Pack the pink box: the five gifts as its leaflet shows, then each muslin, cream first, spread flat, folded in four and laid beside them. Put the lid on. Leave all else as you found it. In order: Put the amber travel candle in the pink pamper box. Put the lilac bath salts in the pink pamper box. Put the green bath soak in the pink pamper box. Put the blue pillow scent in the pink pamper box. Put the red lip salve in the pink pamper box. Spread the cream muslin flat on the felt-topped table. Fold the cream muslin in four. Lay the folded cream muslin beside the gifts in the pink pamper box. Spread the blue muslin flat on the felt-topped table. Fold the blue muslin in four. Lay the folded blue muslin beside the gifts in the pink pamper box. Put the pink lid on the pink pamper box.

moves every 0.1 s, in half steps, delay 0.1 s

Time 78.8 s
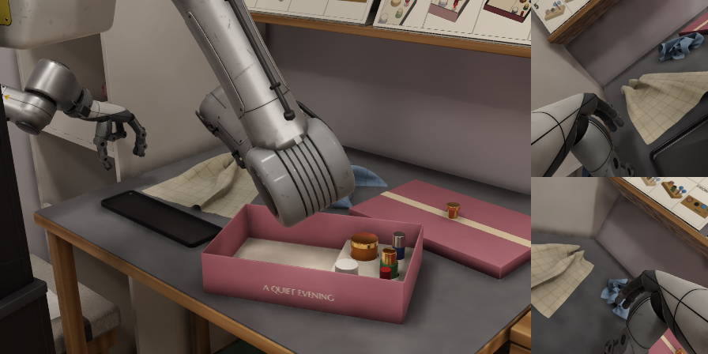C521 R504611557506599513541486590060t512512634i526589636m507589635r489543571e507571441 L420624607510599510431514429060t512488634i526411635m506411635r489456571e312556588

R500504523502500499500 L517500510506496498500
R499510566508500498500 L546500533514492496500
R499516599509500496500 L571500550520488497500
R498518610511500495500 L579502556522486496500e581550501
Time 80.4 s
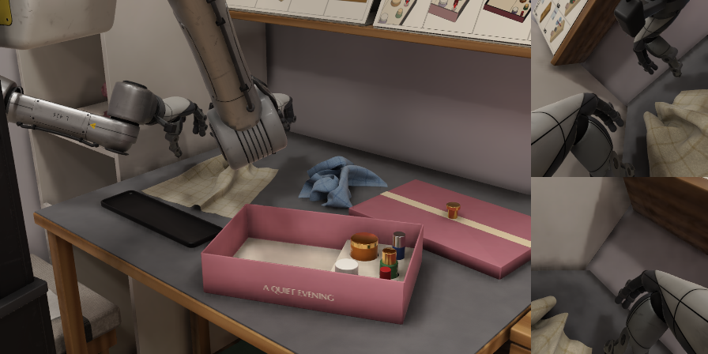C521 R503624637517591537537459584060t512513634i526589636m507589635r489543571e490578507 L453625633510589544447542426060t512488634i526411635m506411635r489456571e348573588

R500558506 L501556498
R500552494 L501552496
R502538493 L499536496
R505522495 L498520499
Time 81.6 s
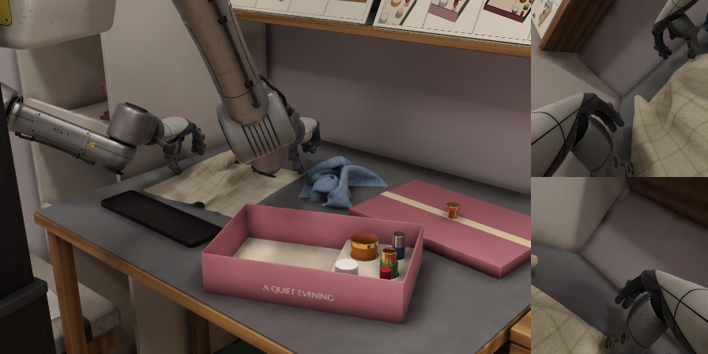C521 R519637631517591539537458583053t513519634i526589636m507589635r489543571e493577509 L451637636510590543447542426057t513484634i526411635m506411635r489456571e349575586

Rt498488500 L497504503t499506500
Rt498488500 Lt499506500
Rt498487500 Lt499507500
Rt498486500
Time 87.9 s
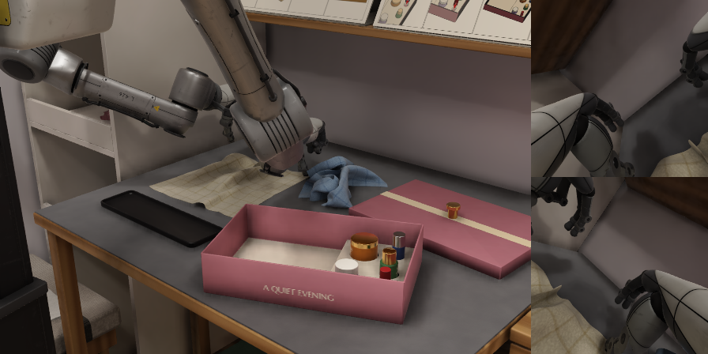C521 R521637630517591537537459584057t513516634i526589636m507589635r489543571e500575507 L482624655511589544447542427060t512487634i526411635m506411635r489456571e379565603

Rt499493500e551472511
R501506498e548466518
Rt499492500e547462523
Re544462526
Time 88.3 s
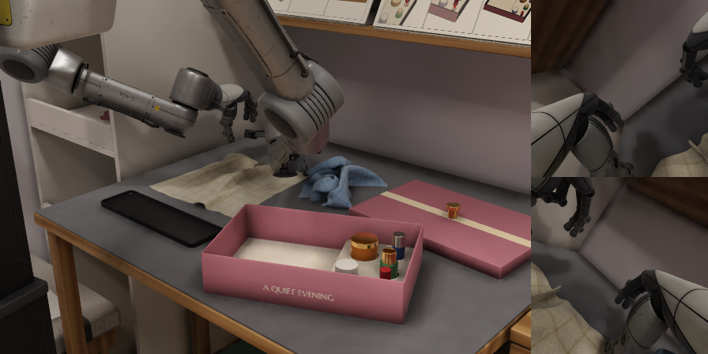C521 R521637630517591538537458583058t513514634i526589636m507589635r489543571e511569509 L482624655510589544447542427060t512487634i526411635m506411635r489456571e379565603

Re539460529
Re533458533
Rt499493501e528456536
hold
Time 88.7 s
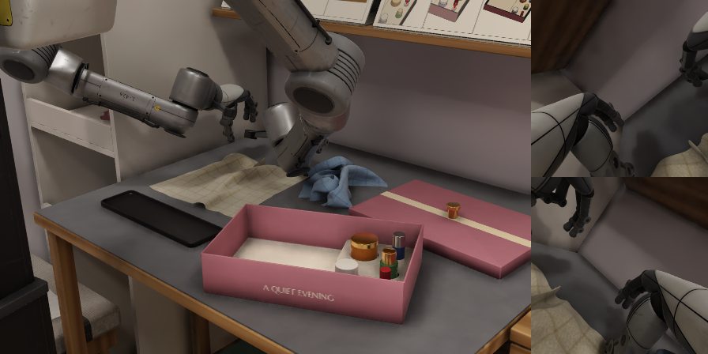C521 R521637630517591538537458583058t513514633i526589636m507589635r489543571e520560515 L482624655510589544447542427060t512487634i526411635m506411635r489456571e379565603

Re504488514
Rt499493500
hold
hold
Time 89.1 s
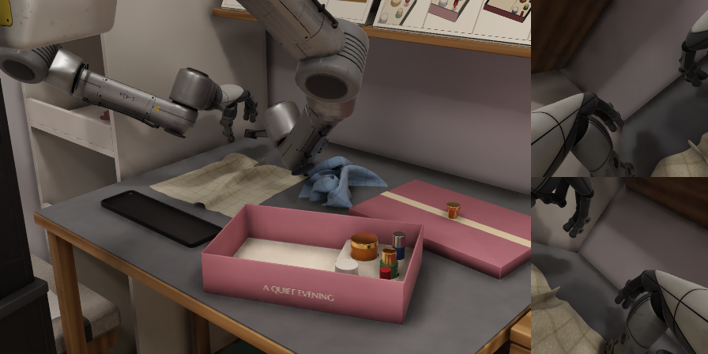C521 R521637630517591538537458583058t513514634i526589636m507589635r489543571e523555518 L482624655510589544447542427060t512487634i526411635m506411635r489456571e379565603

L501524512e520496499
L505550526e535498493
L504558524e540502487
L503548512
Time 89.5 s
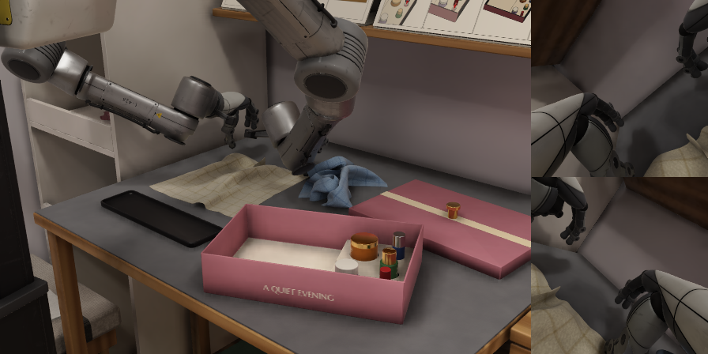C521 R521637630517591538537458583059t513514634i526589636m507589635r489543571e523555518 L482631659510589544447542427060t512487634i526411635m506411635r489456571e382564602

Rt499492500 L501532502
L498520501500498500500
L489510513501490502500
L477506529503484505500
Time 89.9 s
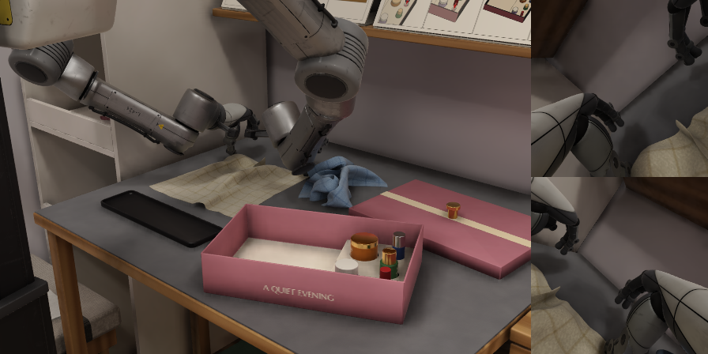C521 R521637630517591538537458583059t513514634i526589636m507589635r489543571e523555518 L482637660510589544447542426059t513486634i526411635m506411635r489456571e386565600

L470506541506482507500t500502500
L470504541506484507500t499504500
L472504534506486507500
R501500496 L479496524503490505500t499506501
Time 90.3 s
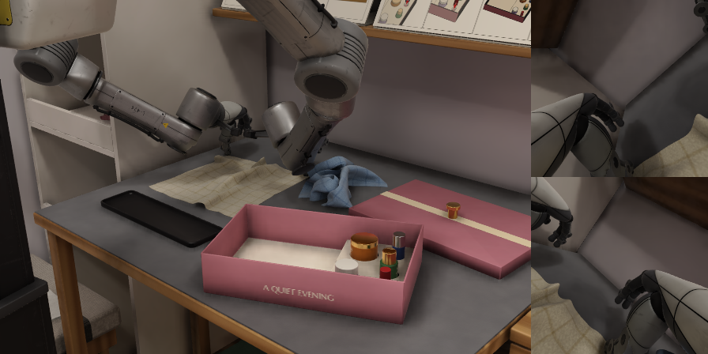C521 R521637630517591538537458583059t513514634i526589636m507589635r489543571e523555518 L477637667500588547454542422057t513484634i526411635m506411635r489456571e389565599

R501462498 L487458514
R500424494500500500500e548462487 L490420501500498500500t499505500e459486532
R497430457494500502500t500501500e562456467 L471428470491498498500t500499500e437494527
R494466413489500505500t501506500e558468445 L452466442482500496500e424508510
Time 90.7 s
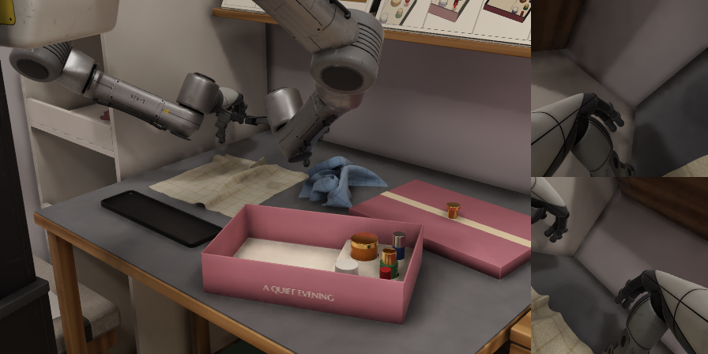C521 R522627630517591538537459583066t511506634i526589636m507589635r489543571e528552517 L474627669498588547457541420062t512490634i526411635m506411635r489456571e385564602

R496490389487500506500e552476430 L442488428476500494500e420514496
R497496387485500506500e546474432 L441492427474498495500e423512491
R498500389483500507500t500502500e543472435 L442494428474498495500t500499500e427510488
R496500389484500508500e539470436 L440496429474498495500e429506488
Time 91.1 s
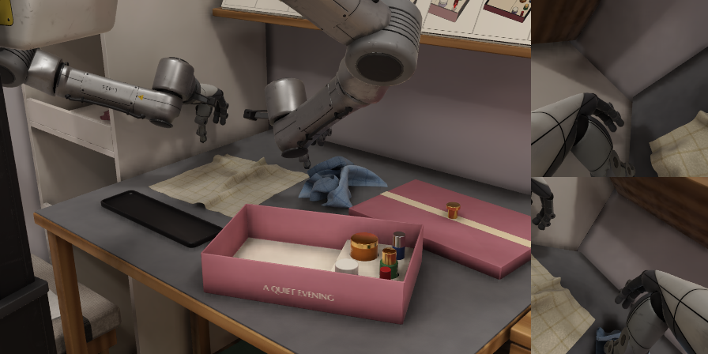C521 R521625607513595529539468587060t512512634i526589636m507589635r489543571e540545503 L463625654501595531459529414060t512488634i526411635m506411635r489456571e368566602

R496498389484500508500e535468435 L440496429474500495500
R495498388483500507500e533466436 L445494432474500495500
R495498388483500507500e529466437 L464496456
R495498396483500507500e524468442 L485498483494500500500
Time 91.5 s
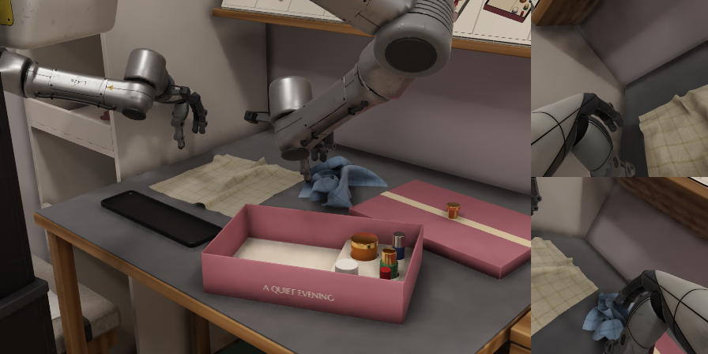C521 R520624584508598519540479589060t512513634i526589636m507589635r489543571e548539489 L452624640506599514460515410060t512487634i526411635m506411635r489456571e352567599

R499500432e515478463 L497500497
hold
R498502494
hold
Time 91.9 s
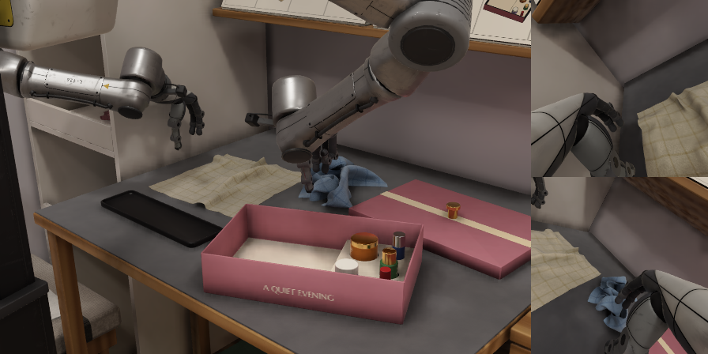C521 R520624573506599513540485590060t512513634i526589636m507589635r489543571e551535481 L451624639506599513460514410060t512487634i526411635m506411635r489456571e350567599

hold
hold
L497498497
R497498497
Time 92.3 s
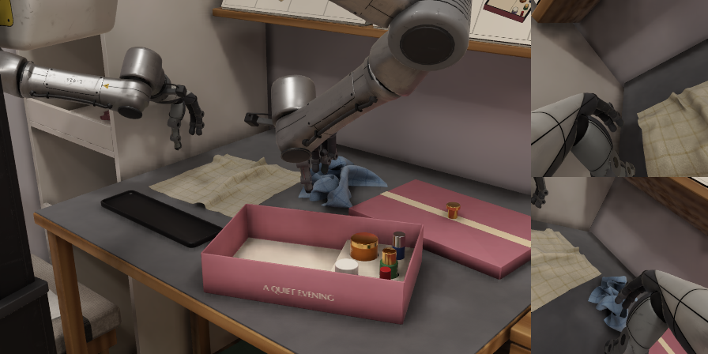C521 R520624573506599513540486590060t512513634i526589636m507589635r489543571e551534481 L451624639506599513460514410060t512487634i526411635m506411635r489456571e350567599

hold
L496498499
hold
hold
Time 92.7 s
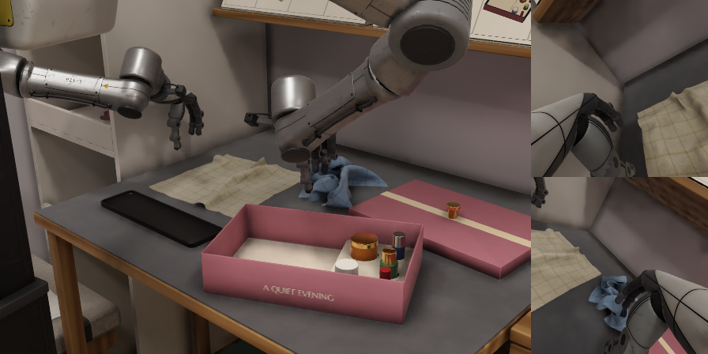C521 R520624573506599513540486590060t512513634i526589636m507589635r489543571e551534480 L451624639506599513460514410060t512487634i526411635m506411635r489456571e350567599

R499498544506500498500 L532500529513496503500
R499500589511500495500 L567502559527494507500
R499502612515498494500e472532576 L586502575534494510500e619498512
R499500612515498494500e470528574 L586504576536494511500e621490511
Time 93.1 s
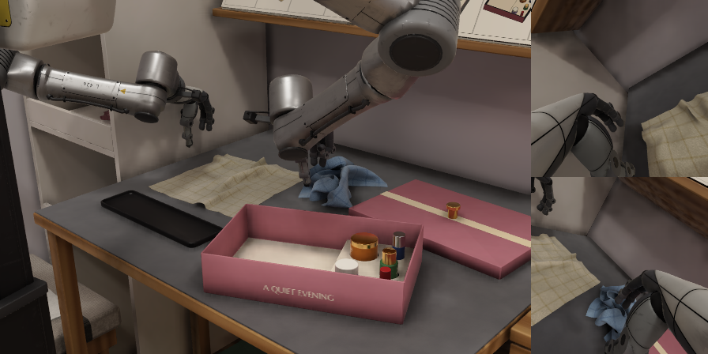C521 R520624584508598518540481590060t512513634i526589636m507589635r489543571e549538486 L459624647502597524462523411060t512487634i526411635m506411635r489456571e359568599

R498496610516500492500e466530573 L584502575536494509500e626484506
R495498607516500492500e459532573 L578500566533496508500
R497496606516500492500e455530572 L548494541522498505500
R498498608517500493500e451530573 L516494514
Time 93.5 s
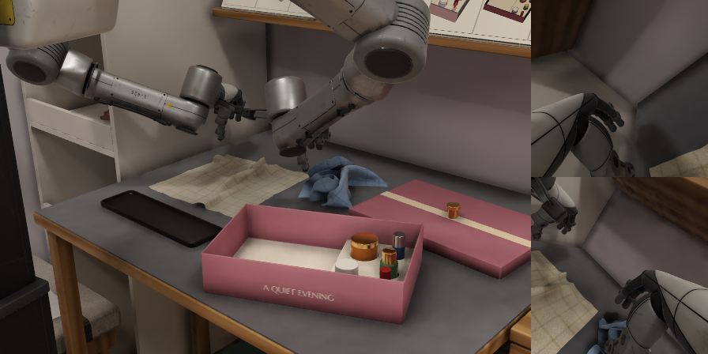C521 R520625608512595528538469587060t512513634i526589636m507589635r489543571e542543501 L476625663493589546462540416060t512487634i526411635m506411635r489456571e384565601

R496498609517500493500e445528574
R494500603514500492500e440528572 L496504499
R497526565509500496500e443532550 L498528499502500499500
R498552523506500498500e449536526 L499554498
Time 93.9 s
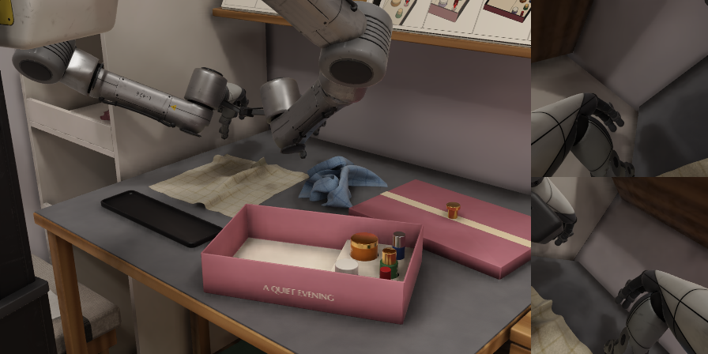C521 R519625630516591537536459584059t512513634i526589636m507589635r489543571e532549515 L476626664493588547462542417060t512487634i526411635m506411635r489456571e387565601

R500558500 L501556496
R500546494 L499542496
R501528496 L498526499
R501514496 L498514507
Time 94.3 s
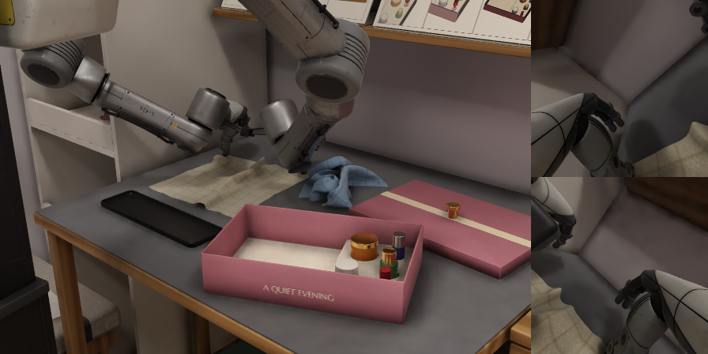C521 R520636631516591539536458583059t512513634i526589636m507589635r489543571e523555518 L476637664493587548462542418060t512487634i526411635m506411635r489456571e392566597

R507506496 L498506515
R512504497 L496506526
R514500496 L497502528t500501500
R512490497t499496500 L499492519
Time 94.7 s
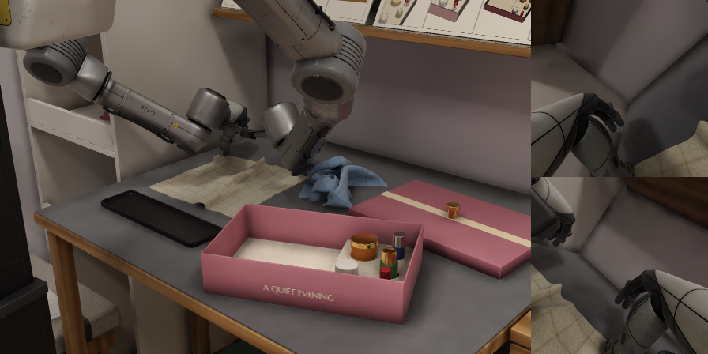C521 R521637630516591539536458583056t513516634i526589636m507589635r489543571e522556518 L476637667493588547462542417059t513486634i526411635m506411635r489456571e395565596

R508454498t499495500e531474494 L496456509
R500420492e553456488 L493422498499500498500
R495432456494502502500t500499500 L472432472493502496500
R496468421489506505500t500501500 L452466451486504495500
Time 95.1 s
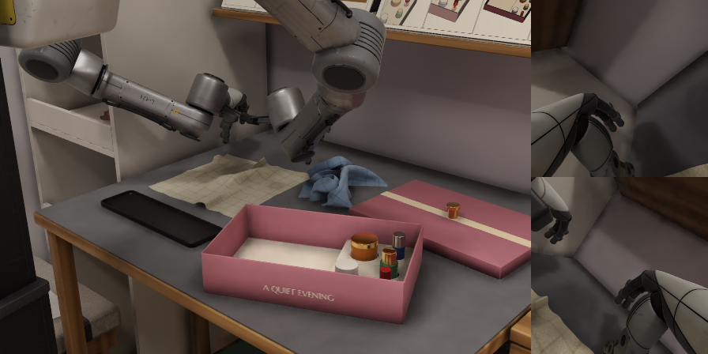C521 R522627629516591538537458583061t512511634i526589636m507589635r489543571e529551516 L476627668494588546463541417060t512487634i526411635m506411635r489456571e390564600

R497490402486508508500 L440488439482504494500e414512504
R496494400486508508500e541478444 L440494437480506495500e418508501
R496496400483508507500t500501500e538476447 L440496439478506495500e418506497
R496498400483508507500e533476446 L440496439478504495500e422506494
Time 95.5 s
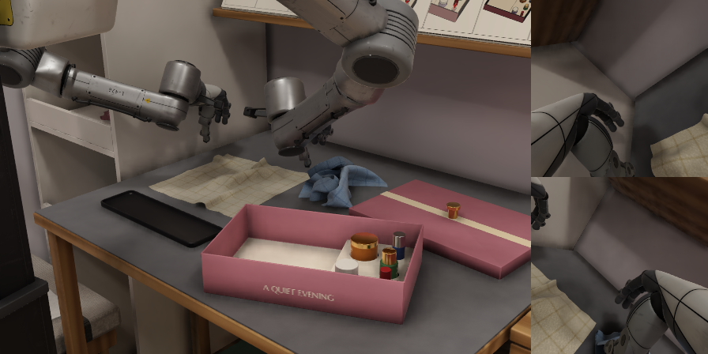C521 R522624609513595529543468584060t512512634i526589636m507589635r489543571e539546504 L464625655499594535461532414060t512487634i526411635m506411635r489456571e372567601

R496498400484506508500e531476446 L440494439478504495500
R496496400484506508500e529476445 L440494439478506495500
R496496400484508508500e525476446 L440494439478506495500
R498496405485508506500e520478449 L445494442480504495500
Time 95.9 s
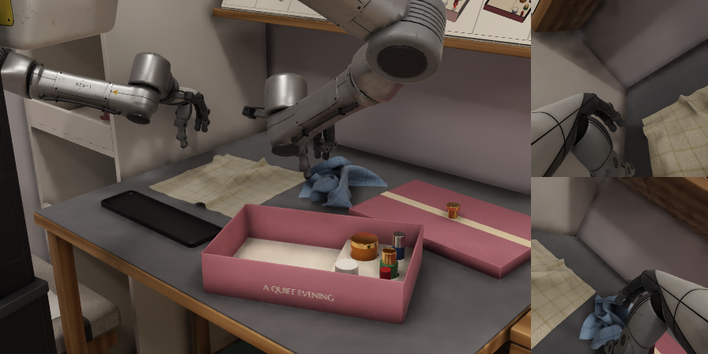C521 R521624588509598518549480585059t512513634i526589636m507589635r489543571e546541492 L453624642504598520459520411060t512487634i526411635m506411635r489456571e355567600

R498498438491504504500e513484470 L465496462487502497500
R497500474 L485498483
hold
hold
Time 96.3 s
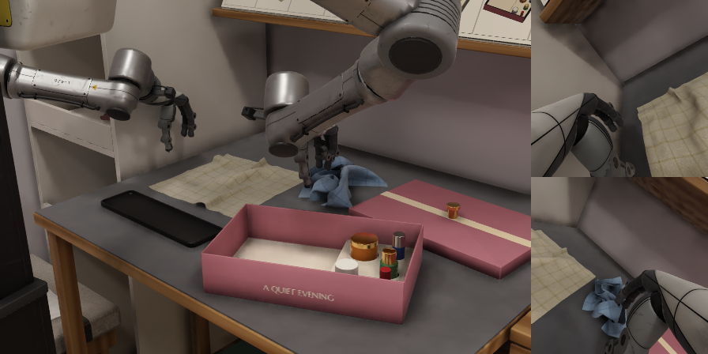C521 R521624578507599513551486585059t512513634i526589636m507589635r489543571e549538484 L447624636506599513458514410060t512487634i526411635m506411635r489456571e345567598

hold
hold
R497498536505498497500 L527500524510498499500
R500500577511496493500 L558500549519496501500
